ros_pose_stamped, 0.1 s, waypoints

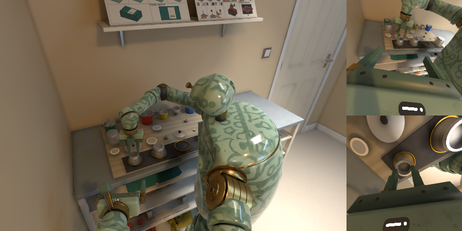R 472 -133 952, 0 0 -100, -99 -16 0, 34. L 401 181 1090, 16 -94 -32, -98 -17 2, 110. Base. Camera 202 594 1637, 8 -84 -53, -100 -10 0
right_pose: {position: {x: 0.4718, y: -0.1327, z: 0.9515}, orientation: {x: 0.763, y: -0.647, z: -0.003, w: 0.001}}
right_gripper: {position: 0.0339}
left_pose: {position: {x: 0.4010, y: 0.1809, z: 1.0896}, orientation: {x: 0.626, y: -0.516, z: 0.442, w: 0.382}}
left_gripper: {position: 0.1100}
base: {forward: 0.0000, left: 0.0000, turn_left: 0.000}

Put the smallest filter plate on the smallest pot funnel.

right_pose: {position: {x: 0.4869, y: -0.1398, z: 0.9640}, orientation: {x: 0.763, y: -0.647, z: 0.001, w: 0.003}}
right_gripper: {position: 0.0519}
left_pose: {position: {x: 0.4009, y: 0.1806, z: 1.0896}, orientation: {x: 0.626, y: -0.512, z: 0.443, w: 0.386}}
base: {forward: -0.0001, left: 0.0000, turn_left: 0.000}
